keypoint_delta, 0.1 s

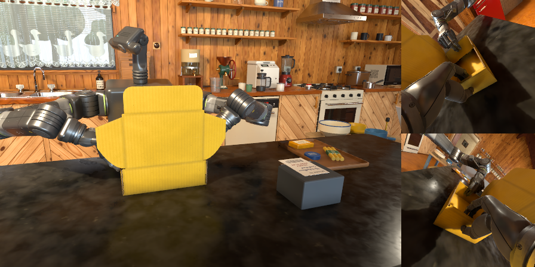R -217 292 731, 40 91 11, 88 -41 25, 27, tips 14 26 125, 24 68 126, 6 68 125, -10 40 66, -21 39 59. L -5 308 798, -15 99 -7, 93 16 33, 4, tips 16 -39 122, 24 -58 125, 7 -59 125, -10 -43 56, -22 -42 51. Base. Camera 353, 0 27 96, 100 -1 0

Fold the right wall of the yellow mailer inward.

R501505500502498501495502498t500501500i500499500m500498500r500500500l500500500 L500507498497500503505502506t501486495i498509496m499508496r500501500l500500500 B500500500
